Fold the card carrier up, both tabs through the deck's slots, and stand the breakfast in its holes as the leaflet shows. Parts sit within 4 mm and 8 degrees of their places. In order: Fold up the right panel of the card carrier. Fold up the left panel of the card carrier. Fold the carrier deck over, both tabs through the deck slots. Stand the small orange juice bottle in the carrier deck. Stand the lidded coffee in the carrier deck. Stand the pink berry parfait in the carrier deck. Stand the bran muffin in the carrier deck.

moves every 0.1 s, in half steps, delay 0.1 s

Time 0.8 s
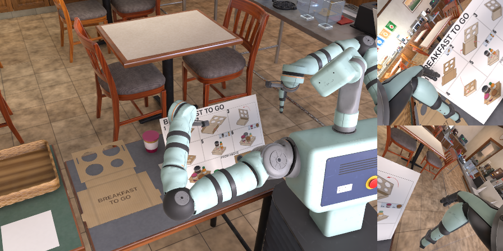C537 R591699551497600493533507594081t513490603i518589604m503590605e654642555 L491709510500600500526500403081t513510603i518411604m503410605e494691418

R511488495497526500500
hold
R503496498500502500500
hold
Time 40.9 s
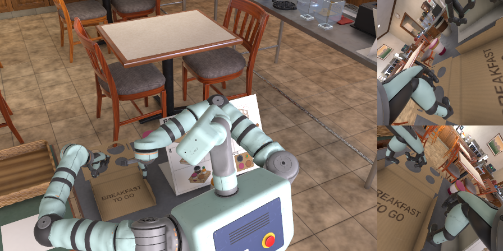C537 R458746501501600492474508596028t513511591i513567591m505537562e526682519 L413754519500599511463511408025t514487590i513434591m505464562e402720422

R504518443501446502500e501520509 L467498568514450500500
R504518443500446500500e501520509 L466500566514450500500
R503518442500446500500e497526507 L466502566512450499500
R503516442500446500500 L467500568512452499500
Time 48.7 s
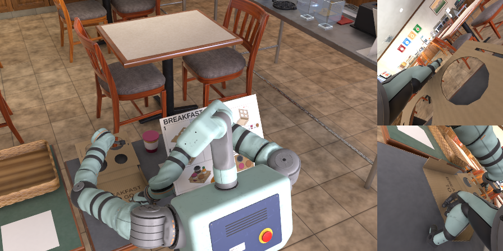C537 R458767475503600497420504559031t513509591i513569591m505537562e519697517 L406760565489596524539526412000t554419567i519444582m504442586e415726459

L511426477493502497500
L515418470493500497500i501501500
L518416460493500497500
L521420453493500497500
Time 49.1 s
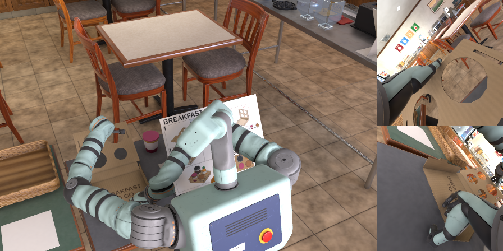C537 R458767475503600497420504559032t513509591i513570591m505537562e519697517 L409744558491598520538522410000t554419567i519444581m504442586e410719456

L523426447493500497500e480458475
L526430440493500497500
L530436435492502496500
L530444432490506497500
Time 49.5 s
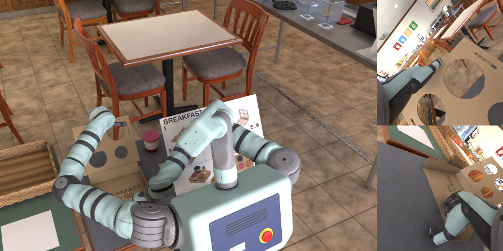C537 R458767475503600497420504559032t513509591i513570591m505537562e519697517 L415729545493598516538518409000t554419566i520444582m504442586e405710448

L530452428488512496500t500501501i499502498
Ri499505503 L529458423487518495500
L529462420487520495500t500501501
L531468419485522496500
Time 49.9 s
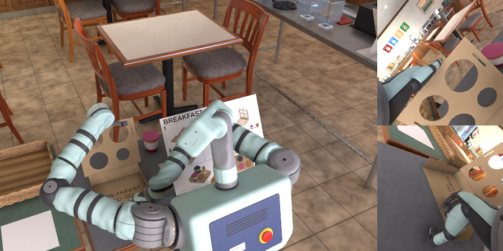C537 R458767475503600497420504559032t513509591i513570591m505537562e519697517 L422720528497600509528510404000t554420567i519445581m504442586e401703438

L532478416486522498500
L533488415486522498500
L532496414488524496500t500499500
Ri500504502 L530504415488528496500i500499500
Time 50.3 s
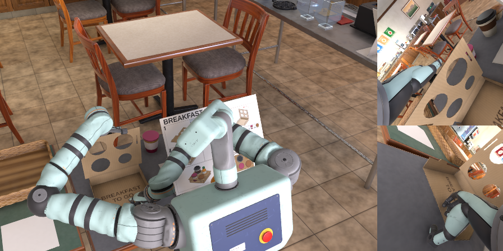C537 R458767475503600497420504559032t513509591i513571591m505537562e520697517 L428717512498600502513502401000t554420567i519445581m504442586e399699428

L532514416489532498500
L530524418489534498500
Ri500503502 L527534420487536499500
L526544425488538501500t501501500
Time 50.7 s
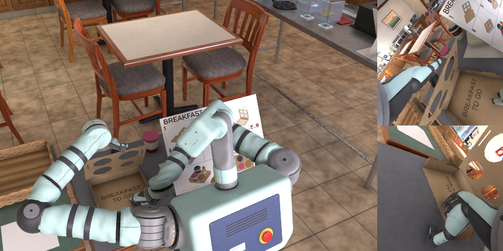C537 R458767475503600497420504559032t513509591i513571591m505537562e520697517 L435723491498600494485493401000t554419567i519444581m504442586e398696408

L520552435493540500500i500500501
Ri499502502 L515556445494542499500t500500499
L508554460496542498500
L503544473499536498500
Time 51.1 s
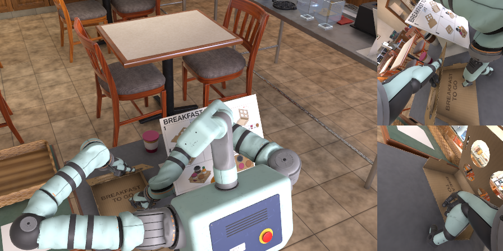C537 R458767475503600497420504559032t513509591i513571591m505537562e520697517 L438733480495599491459490409000t554420567i519444581m504442586e400693398

L501526487499522498500
Ri500502502
Ri500501502 Li501501500
L502498499
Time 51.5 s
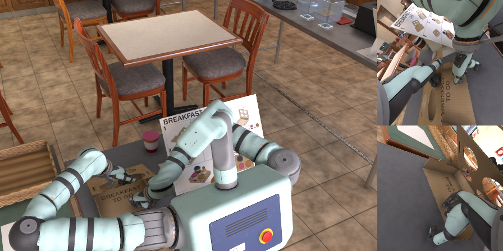C537 R457767475503600497420504559032t513509591i513571591m505537562e520697517 L438738477494599491447490416000t554419567i519444581m504442586e400693395

R505504497t500499501i500503504
R515494480t500498502i499504505 L502500499
R528482460 L502502499500502500500
R546474450 L500502497500504500500
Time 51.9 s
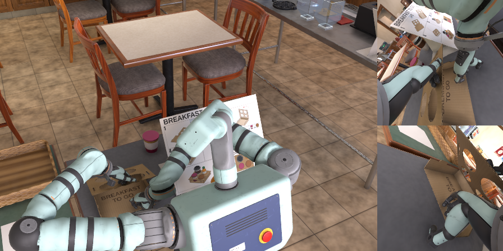C537 R460766471503600497420504559036t513508592i512575596m505537562e519695515 L438739477495599491446490416000t554419567i520445581m504442586e400693395

R557466452i501498499 L500504497500506503500
R559470473i501497498 L502514496500514503500i500499500
R551478496 L501526494500524500500
R530488504 L499538491500534500500
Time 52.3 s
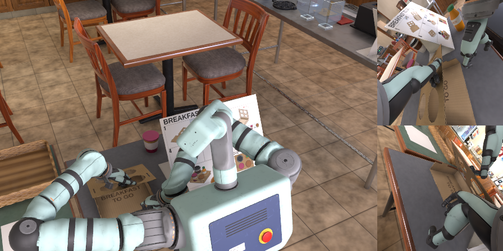C537 R472760465503600497420505559035t513507593i513572594m505537562e520688515 L438743476493599492437489423000t554419567i520445581m504442586e400696395

L499546491500540500500i499500500
Ri500500499 L499540491500534500500i499500500
L500530493500524500500
L504516495
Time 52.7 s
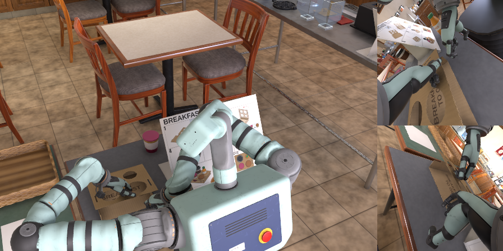C537 R473760466504600497420505559034t513507593i513572594m505537562e520688516 L437752475492599494420490441000t554419567i519444581m504442586e398702397

L503502498498504501500
hold
hold
Lm499500500
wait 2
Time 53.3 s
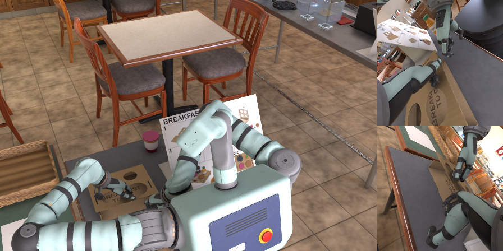C537 R473760466504600497420505559035t513507593i513572593m505537562e520688516 L437752475491599494419489442000t554419567i519444581m504443586e398703397

L501498502
hold
Lm500500501
hold
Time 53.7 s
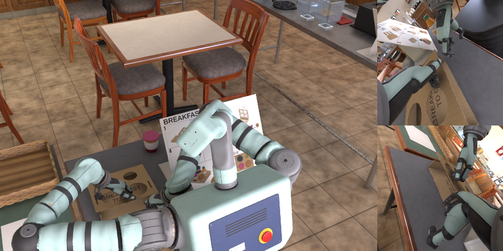C537 R473760466504600497420505559035t513507593i513572593m505537562e520688516 L437752475491599494419489442000t554419567i519444581m503443586e398703398

Lm501500501
L503500498
L503504498m501500500
L502508496
L504508495
L504508495m500500499
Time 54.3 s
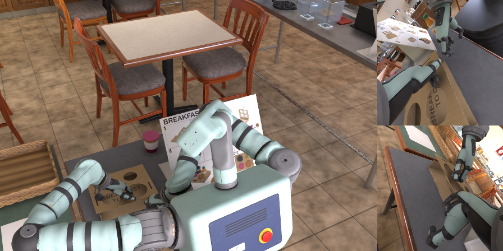C537 R473760466504600497420505559035t513507593i513572593m505537562e520688516 L437754475491599493419489442000t554419567i519444581m505443586e398704397

L503508498
L503508498
L502508496
L504508495
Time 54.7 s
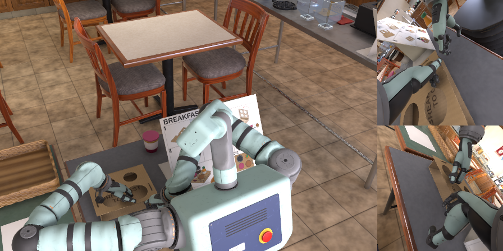C537 R473760466504600497420505559035t513507593i513572593m505537562e520688516 L437757474491599493419489442000t554419567i519444581m504443585e398705397

L504508495503498500500
L503506498
L502496499498502501500m500500502
hold
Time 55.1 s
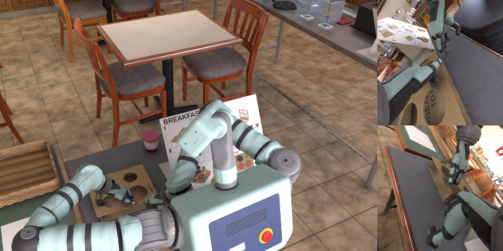C537 R473760466504600497420505559035t513507593i513572593m505537562e520688516 L438758474492600495420490441000t554419567i519444581m504443584e398705396

hold
Lm499500501
hold
hold
R502494499e501486494 L502494499500498500500m500499501
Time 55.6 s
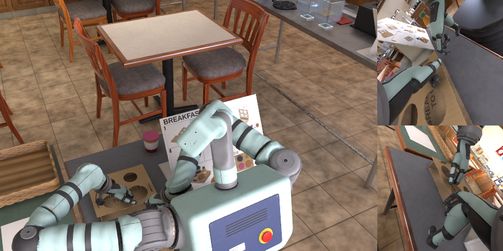C537 R473760466504600497420505559035t513507593i513572593m505537562e520688516 L438757474491599494419490442000t554419567i519444581m504443586e398705397

R502480499501500502500e504450482 L502480499e502492499
R503460498e510416469 L502460496501500502500m500499500e503482498
R505448497e513404464 L504446495e505474497
R505446497e516410467 L503446498m500500499e506472501
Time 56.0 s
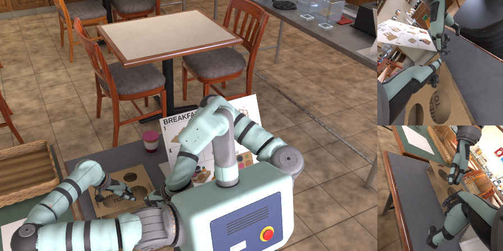C537 R473753465504600498420504559035t513507593i513572593m505537562e522671509 L437750474491599495419490442000t554419567i519444581m504442587e399700395

R503450500e515418470 L501450502e507472503
R501462502e510434473 L501462502e507476503
R501476502499500498500e504450475 L501476502e507480503
Re500470483 L501492502
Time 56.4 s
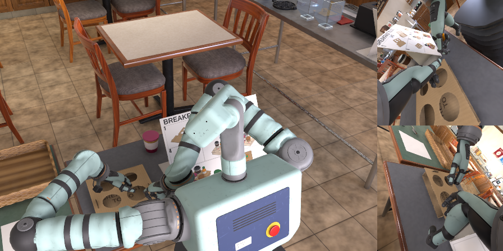C537 R473744466504600497420505559035t513507593i513572593m505537562e524655502 L437741474491599495419490442000t554419567i519444581m504442586e401694395

L503500500500500500500
R501498502
R501496502
hold
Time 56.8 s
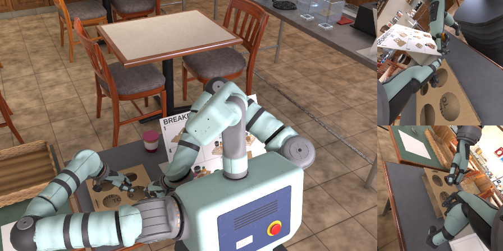C537 R473745466504600497420505559035t513507593i513572593m505537562e524654502 L437742474491599494419490442000t554419567i519444581m504442586e401694396

L503494498500500500500
Re503526522
Re505546538
Re508554539
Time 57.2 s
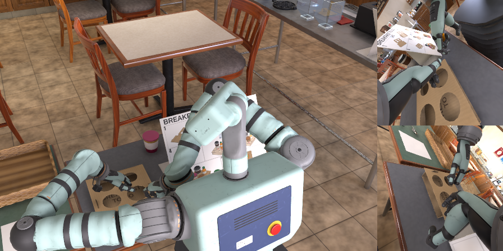C537 R473744465504600497420505559035t513507593i513572593m505537562e525659505 L437742474491599494419490442000t554419567i519444581m504442586e401694396

Re506544530
hold
hold
hold
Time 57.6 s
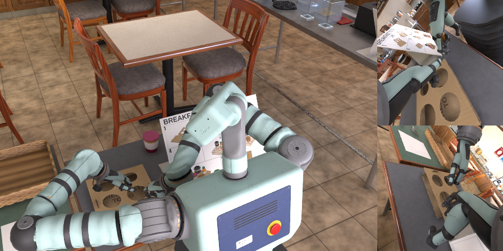C537 R473744466504600497420505559035t513507593i513572593m505537562e525664509 L437742474491599494419490442000t554419567i519444581m504442586e401694396

hold
hold
B495500500
B482500500
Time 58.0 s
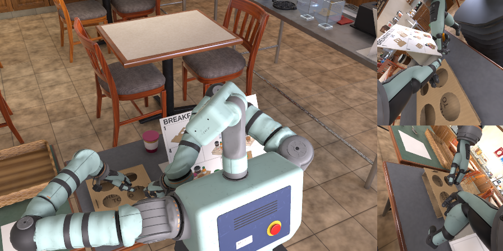C537 R473745466504600497420505559035t513507593i513572593m505537562e526664508 L437742474492599494419490442000t554419567i519444581m504442586e401694395

B467500501
B457500501
B453500501
B457500501
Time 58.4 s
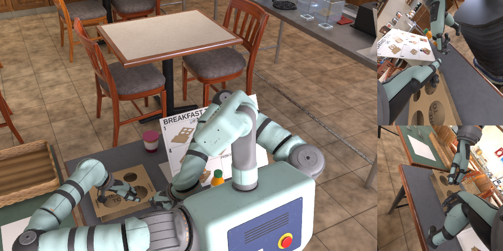C537 R481744449504600498419505559035t513507593i513572593m505537562e533664492 L446741457491599495419490442000t554419567i519444581m504442586e409693379

B468500501
B484500500
hold
hold
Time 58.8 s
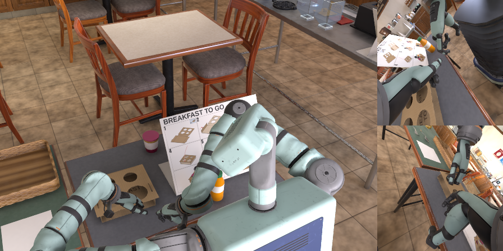C537 R485744442504600497419505559035t513507593i513572593m505537562e538665485 L450742450491599495419490442000t554419567i519444581m504442586e413694372

hold
hold
hold
L504496495
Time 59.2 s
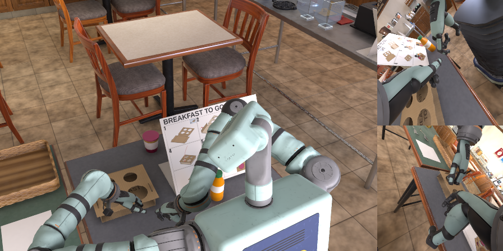C537 R485744442504600497419505559035t513507593i513572593m505537562e537664485 L450742450491599494419490442000t554419567i519444581m504442586e413694372

hold
hold
hold
R507470503500508500500
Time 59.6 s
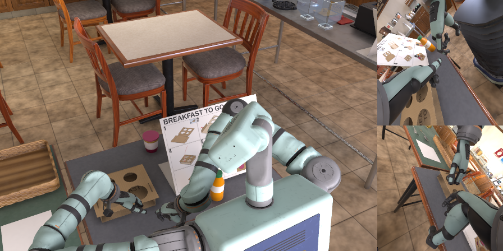C537 R485745442504600497419505559035t513507593i513572593m505537562e537664485 L449742450492599494419490442000t554419567i519444581m504442586e413694372

R513442508501518502500
R522430521501532502500
R534430537502544499500
R544436552502552499500
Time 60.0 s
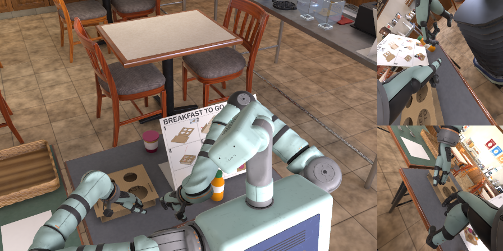C537 R489731447503600497435504576035t513507593i513572593m505537562e543654485 L449742450491599494419490442000t554419567i519444581m504442586e413694372

R550446560503554500500
R554454562503552500500
R558460564503552498500
R559466569503554498500e549482521
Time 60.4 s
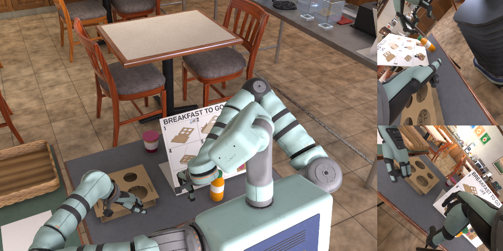C537 R500721461501600497470503595035t513507593i513572593m505537562e554646489 L449742450492599494419490442000t554419567i519444581m504442586e413694372

R559470569502554499500
R560474570502554499500
R560480570504552499500
R562486571504552499500
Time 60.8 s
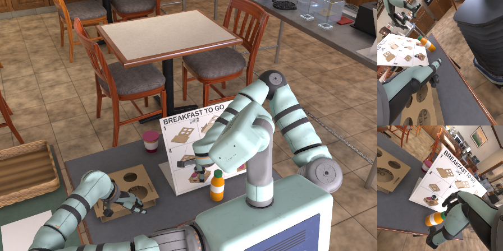C537 R512716477500600498510502600035t513507593i513572593m505537562e566643494 L449742450492599494419490442000t554419567i519444581m504442586e413694372

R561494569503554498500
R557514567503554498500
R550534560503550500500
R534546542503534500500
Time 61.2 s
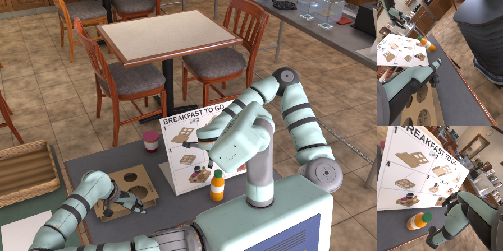C537 R524719491499600499547501588035t513507593i513572593m505537562e575646499 L449742450491599494419490442000t554419567i519444581m504442586e413694371

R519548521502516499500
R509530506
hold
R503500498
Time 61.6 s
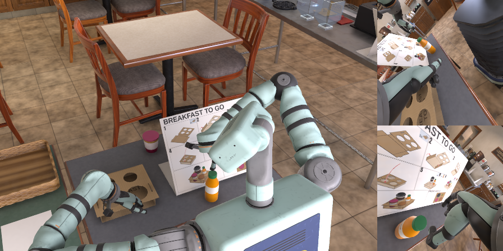C537 R526726494500600500553500585035t513507593i513572593m505537562e574650501 L449742450491599494419490442000t554419567i519444581m504442586e413694371

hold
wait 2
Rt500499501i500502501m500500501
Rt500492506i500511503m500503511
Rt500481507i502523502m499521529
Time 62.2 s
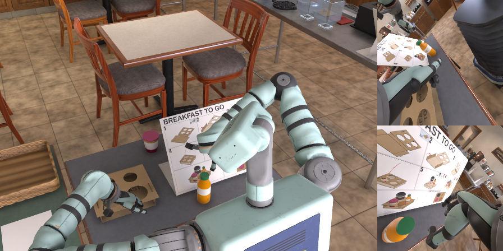C537 R526726494500600500553500585036t513507593i513573594m505537563e574650501 L449742450491599494419490442000t554419567i519444581m504442586e413694371

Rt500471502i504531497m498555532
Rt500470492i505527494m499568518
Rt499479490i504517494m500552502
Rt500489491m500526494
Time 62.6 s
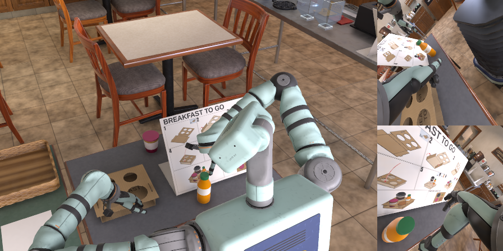C537 R526726494500600500553500585081t513477596i517606592m503592598e574650501 L449742450491599494419490442000t554419567i519444581m504442586e413694371

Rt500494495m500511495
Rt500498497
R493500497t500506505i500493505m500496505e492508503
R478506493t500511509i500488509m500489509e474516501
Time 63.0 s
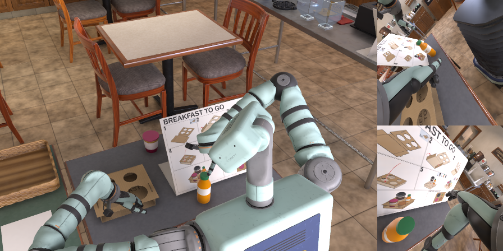C537 R526726494500600500553500585081t513469590i518610590m503610591e573651501 L449742450491599494419490442000t554419567i519444581m504442586e413694371

R465510488t500511508i500487509m500488509
R456512487t500508505i500488508m500487508
R460520489t500505502i500488507m500487506
R470528492t500503502i500489506m500487504
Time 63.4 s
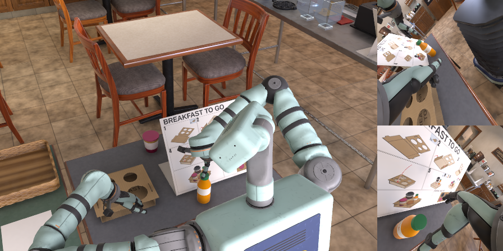C537 R518729492500600500553500584081t513481598i518596601m503596602e564654500 L449742450491599494419490442000t554419567i519444581m504442586e413694371

R484530494t500504502i500487504m500488502
R496528498t500505503i500488502m500490501
R502518499t500507503i500489500m500488500
Rt500509504i500490500m500488500
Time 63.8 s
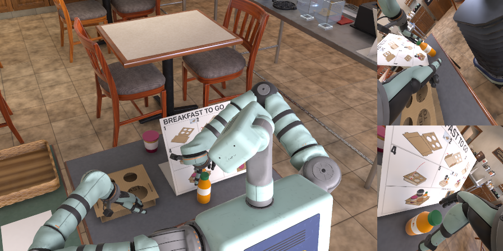C537 R514736491500600500553500585081t513486601i518580606m503581605e560659500 L449742450491599494419490442000t554419567i519444581m504442586e413694372

Rt500512503i500497500m500495500
R503498498i500496500m500496500
Rt500509501i500497500m500498500
Rt500511500
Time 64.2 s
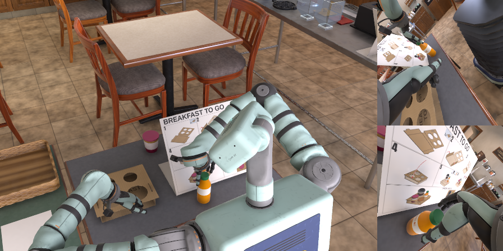C537 R514737491500600500553500585063t513498605i518573606m503572605e560659500 L449742450491599494419490442000t554419567i519444581m504442586e413694371

Rt500502500i500499500
Rt500511500i500492499m500495499
Rt500500499i500497500m500497500
Rt500506499i500493500m500493500
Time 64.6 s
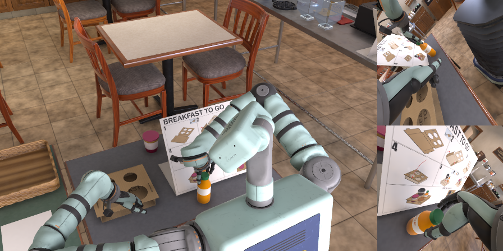C537 R514737491500600500553500585049t513506605i518568605m504569605e560659500 L449742450491599494419490442000t554419567i519444581m504442586e413694371

Rt500508499i500490500m500489500
Rt500511500i500488500m500488500
Rt500512500i500487500m500488500
Rt500511500i500491500m500489500
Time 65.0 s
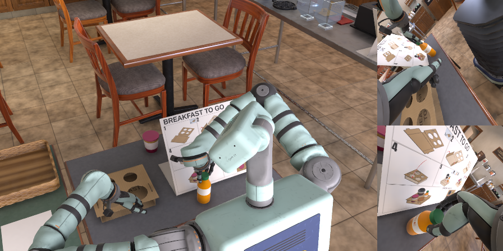C537 R514737491500600500553500585030t513515604i518558606m504558605e560659500 L449742450491599494419490442000t554419567i519444581m504442586e413694371

Rt500501500i500497499m500499500
Rt501511497i499493497m500498498
Rt501520494i499488495m500496496
Rt502524493i499486495m500494497
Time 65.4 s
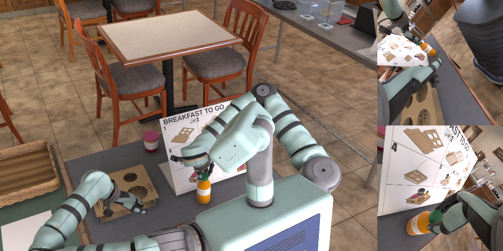C537 R514737491500600500553500585026t513516605i518555605m503555605e560659500 L449742450491599494419490442000t554419567i519444581m504442586e413694372

hold
Rt502523494i500483495m501492498
hold
hold
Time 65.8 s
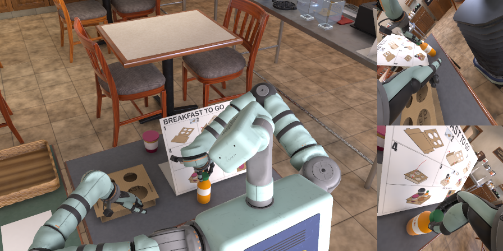C537 R514737491500600500553500585025t513518604i518555606m503555605e560659500 L449742450491599494419490442000t554419567i519444581m504442586e413694371

hold
R502482499
R499464498
R484446499
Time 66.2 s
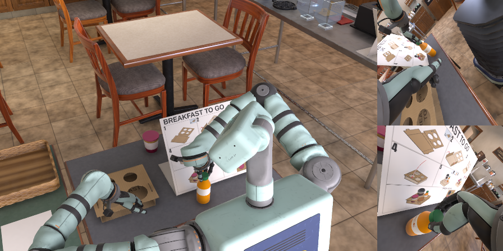C537 R514734491500600500553500585025t513517604i519554606m504555605e560657499 L449742450491599494419490442000t554419567i519444581m504442586e413694371

R466434497500496500500
R443438496500482500500
R426452496500472500500
R417464500500466500500e462496473
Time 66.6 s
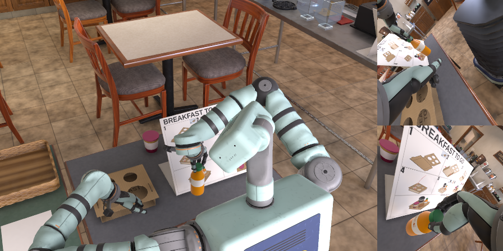C537 R504722490500600500546500589025t513517604i519554606m504555605e556649493 L449742450491599494419490442000t554419567i519444581m504442586e413694371

R413470505501460502500
R412476511501456502500
R413478515501454502500
R413482520500452503500
